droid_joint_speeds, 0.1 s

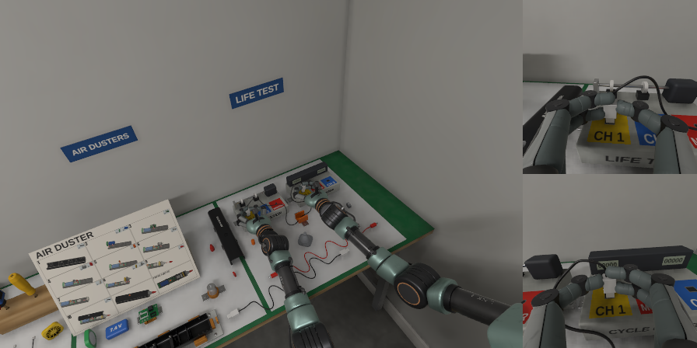R joints 53 -13 43 -44 -20 126, 883 -112 876, 99 -3 -16, -3 -100 0, 6, tips 0 -15 130, 12 3 131, -12 13 130. L joints 51 -11 47 -40 -21 121, 881 141 875, 98 6 -16, 5 -100 -3, 6, tips 0 15 130, 12 -2 131, -12 -13 131. Torso joints 522. Base. Camera 98 322 1731, 72 -24 -65, -41 -90 -12

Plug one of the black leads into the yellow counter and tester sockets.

[0.03, 0.00, -0.11, -0.16, 0.06, 0.18, 1.00, 0.000, 0.000, 0.000, 0.000, 0.000, 0.000, 0.000, 0.000, 0.000, 0.00, 0.01, -0.05, -0.06, 0.04, 0.07, 1.00, 0.000, 0.000, 0.000, 0.000, 0.000, 0.000, 0.000, 0.000, 0.000, 0.000, 0.000, 0.000, 0.00]
